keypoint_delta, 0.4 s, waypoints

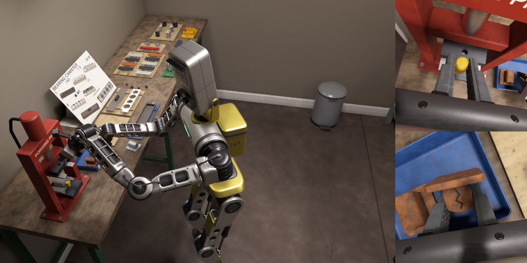R -562 1260 1252, -48 85 20, 38 0 92, 30. L -576 983 949, -67 73 15, 22 0 98, 17. Base. Camera 1288, -2 67 74, 100 3 0

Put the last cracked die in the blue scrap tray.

R502501500492498490500498510 L500499500497500484504500517 B500500500
